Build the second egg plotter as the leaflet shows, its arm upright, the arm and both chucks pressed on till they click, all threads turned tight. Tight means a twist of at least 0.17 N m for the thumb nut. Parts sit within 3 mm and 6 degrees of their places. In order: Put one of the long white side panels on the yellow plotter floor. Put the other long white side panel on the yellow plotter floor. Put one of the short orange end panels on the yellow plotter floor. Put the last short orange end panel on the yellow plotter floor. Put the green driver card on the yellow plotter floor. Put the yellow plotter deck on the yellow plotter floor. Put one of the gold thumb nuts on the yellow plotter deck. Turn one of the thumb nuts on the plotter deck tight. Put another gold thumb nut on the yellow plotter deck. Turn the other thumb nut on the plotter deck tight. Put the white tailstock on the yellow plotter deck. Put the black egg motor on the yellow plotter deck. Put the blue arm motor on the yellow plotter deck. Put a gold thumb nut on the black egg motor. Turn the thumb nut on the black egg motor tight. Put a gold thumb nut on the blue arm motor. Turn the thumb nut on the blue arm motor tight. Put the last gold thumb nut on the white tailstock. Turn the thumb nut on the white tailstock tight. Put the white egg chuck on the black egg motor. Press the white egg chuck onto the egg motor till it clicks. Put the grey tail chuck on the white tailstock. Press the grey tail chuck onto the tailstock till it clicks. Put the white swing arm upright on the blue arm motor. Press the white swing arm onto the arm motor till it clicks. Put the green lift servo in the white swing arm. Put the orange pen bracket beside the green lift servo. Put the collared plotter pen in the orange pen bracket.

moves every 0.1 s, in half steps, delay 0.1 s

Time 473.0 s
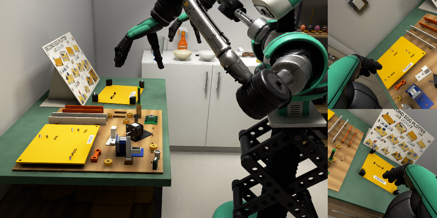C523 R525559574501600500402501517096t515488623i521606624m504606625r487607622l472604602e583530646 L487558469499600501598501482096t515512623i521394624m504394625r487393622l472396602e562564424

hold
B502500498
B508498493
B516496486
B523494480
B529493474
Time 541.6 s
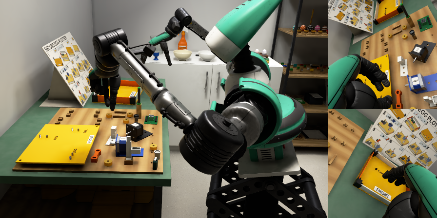C523 R496586580500600500401500512096t515488623i521606624m504606625r487607622l472604602e579579625 L467585454500600500534500406014t515467624i523439625m507438625r490460566l479461560e526573381

B492530512
B495518507
hold
hold
hold
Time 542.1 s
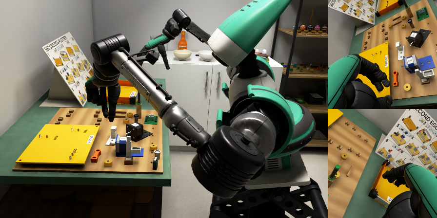C523 R494586566500600501400500509096t515488623i521606624m504606625r487607622l472604602e575579611 L469585439500600500536501407014t515467624i523439625m507438625r490460566l479461560e531573365

hold
hold
hold
hold
hold
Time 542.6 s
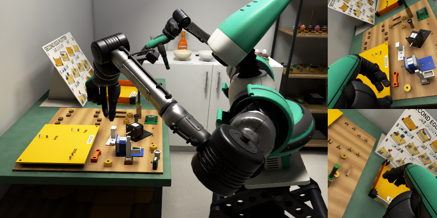C523 R494586566500600500400500509096t515488623i521606624m504606625r487607622l472604602e575579611 L469585439500600500536500407014t515467624i523439625m507438625r490460566l479461560e531573365

hold
hold
hold
Rr500499500
Ri501500500m501500500r500482501l500495503
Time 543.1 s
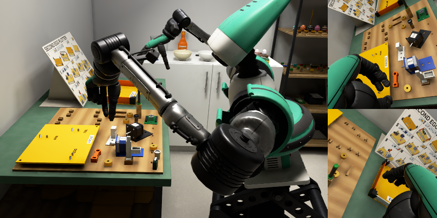C523 R494586566500600500400500509096t515488623i521606624m504606625r487607622l472604602e575579611 L469585439500600500536500407014t515467624i523439625m507438625r490460566l479461560e531573365

Ri502500500r501452490l503467506
Rm502500500r502437461l507440489
Ri502500500r502454449l507441460
Rr502480459l502468454
Rr501497482l501494468
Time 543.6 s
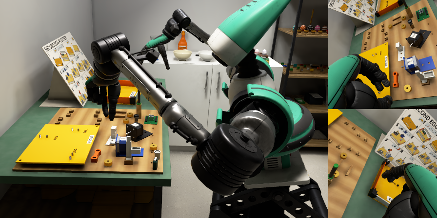C523 R494586566500600500400500509096t515488623i523605624m506606625r489540580l478539581e575579611 L469585439500600500536500407014t515467624i523439625m507438625r490460566l479461560e531573365

Rl501501491
Rt500502501i500495501m500498500r500501495l501501496
R501498497500508500500t500507501i500489501m500492500
R501496493500518500500t500511501i500486501m500488500
R500494479500536500500t500512501i500488500m500488500l500500499
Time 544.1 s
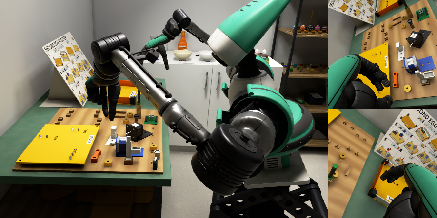C523 R494586566500600500401500512092t515492624i524597626m506602625r490540567l479539560e575579611 L469585439500600500536500407014t515467624i523439625m507438625r490460566l479461560e531573365

R499494469500552500500t500513500i500489500m500488500
R500498457501562502500t500512500i500489500m500488500
R501504450501566502500t500512500i500489500m500488500e428456470 Le502500499
R501512445500566500500t500512500i500489500m500488500e432440461
R500518444502566499500t500511500i500495500m500488500e441420452
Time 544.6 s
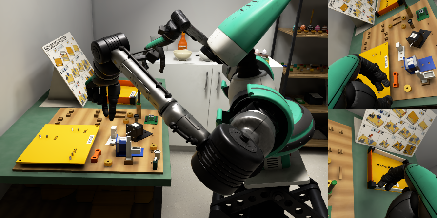C523 R493586557500600500417500556055t515511624i524579626m506582625r490540566l479539560e561574607 L469585439500600500536500407014t515467624i523439625m507438625r490460566l479461560e531573365

R500530444502568499500t500509500i500495500m500495500e449410443
R500538444500568500500t500502500m500496500e456408435
R501552447500568500500t500502500m500498500e455424431
R501564450500566500500t500504499i500496499m500495499r500500499e452438426
R500580457501560502500t500501500i500499500m500499500r500499500e455452429
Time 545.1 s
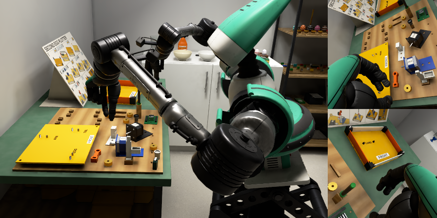C523 R494596543501600500462500593038t515520624i524573626m506573625r490540566l479539560e548553593 L469585439500600500536500407014t515467624i523439625m507438625r490460566l479461560e531573365

R499588464501554502500t500501500r500499500e462460432
R499586478498542501500r500500501e466482448
R500574487498530501500r500501500e474492464
R500552496498518501500e483496477
R501530497e493492483
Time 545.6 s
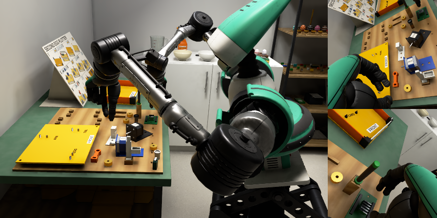C523 R493616536501600500500500600036t515521624i524572626m506572625r490540566l479539559e538545578 L469585439500600500536500407014t515467624i523439625m507438625r490460566l479461560e531573365

R502512499e499496494
R502504499500500500500e501498497
hold
hold
hold
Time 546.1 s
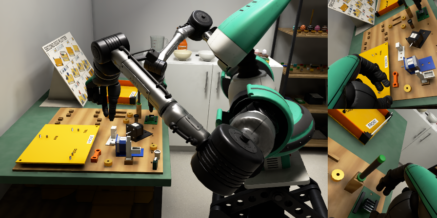C523 R493619536500600500502500600036t515521624i524572626m506572625r490540566l479539559e538544576 L469585439500600500536500407014t515467624i523439625m507438625r490460566l479461560e531573365

R500514500499500498500
R500528500
R500542500497502499500
R500542500
R502536499
R502522499
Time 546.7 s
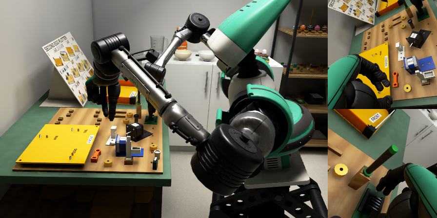C523 R493626536501600499503501600036t515521624i524572626m506572625r490540566l479539559e535547576 L469585439500600500536500407014t515467624i523439625m507438625r490460566l479461560e531573365

R502510499
hold
R501500502
Rt500503500i500497500m500497500
Rt500505500i500494500m500495500
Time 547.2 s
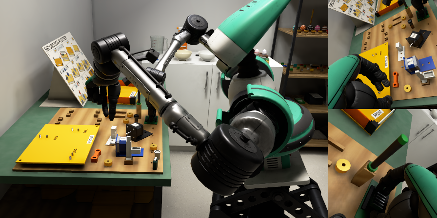C523 R494629536501600499503501600036t515521624i524572626m506572625r490540566l479539559e534548576 L469585439500600500536500407014t515467624i523439625m507438625r490460566l479461560e531573365

hold
Rt500504500i500494500m500495500
Rt500504500i500494500m500495500
Rt500504500i500494500m500495500
Rt500499500i500499500m500495500
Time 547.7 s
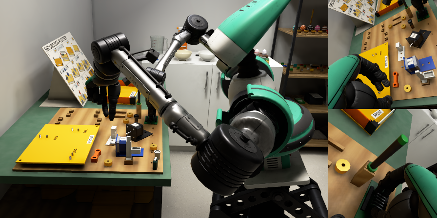C523 R494629536501600499503501600023t515527624i524564626m506565625r490540566l479539559e534548576 L469585439500600500536500407014t515467624i523439625m507438625r490460566l479461560e531573365

Rt500504499i499497499m500498499
Rt501513497i499493498m500496498r500500498l500500498
Rt502521494i498490497m500493497r500500497
Rt502523493i498489496m500491496l501500497
R500496500i498488496m500490496r500500497
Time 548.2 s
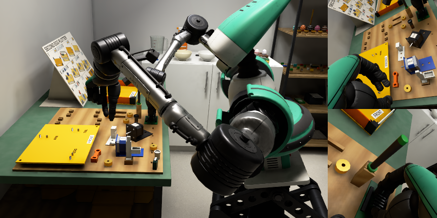C523 R494629536501600499503501600019t515528624i524562626m506563625r490540565l479539558e534548576 L469585439500600500536500407014t515467624i523439625m507438625r490460566l479461560e531573365

R500492500r500500497l501501498
R500480500t502522493m499490496l501500498
R500472500r500500497l500500498
R500472500
R502478499r500500497l500500498
